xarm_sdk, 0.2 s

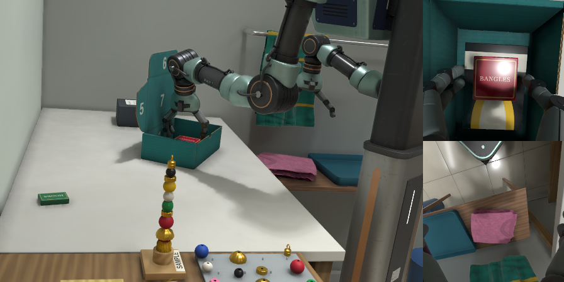R 335 -238 914, 6 -4 -100, 72 70 2, 126, tips 0 -99 128, 12 99 131, -12 98 131. L 473 169 857, 15 -31 -94, -89 -45 0, 89, tips 0 54 146, 12 -52 147, -12 -53 147. Base. Camera -627 1259 1270, 65 -71 -27, -71 -69 11
right.set_servo_cartesian([335.3, -238.5, 914.2, 179.0, 4.0, 134.0])
right.set_gripper_position(850)
right.move_thumb(0.0, -99.1, 127.8)
right.move_index(11.5, 99.4, 130.5)
right.move_middle(-11.5, 98.3, 131.2)
left.set_servo_cartesian([472.8, 168.6, 857.3, 179.8, -20.1, -63.4])
left.set_gripper_position(600)
left.move_thumb(0.0, 53.7, 145.7)
left.move_index(11.5, -51.9, 146.9)
left.move_middle(-11.5, -53.0, 146.6)
base.move(0.0, 0.0, 0.0)

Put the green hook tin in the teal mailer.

right.set_servo_cartesian([335.2, -238.5, 914.3, 179.0, 4.0, 134.0])
right.move_thumb(0.0, -99.1, 128.4)
right.move_index(11.5, 99.9, 130.0)
right.move_middle(-11.5, 99.1, 130.5)
left.set_servo_cartesian([470.6, 168.1, 899.4, 179.8, -20.1, -63.5])
left.set_gripper_position(599)
left.move_thumb(0.0, 53.5, 145.7)
left.move_index(11.5, -51.8, 146.9)
left.move_middle(-11.5, -52.5, 146.6)
base.move(-0.1, 0.1, 0.0)
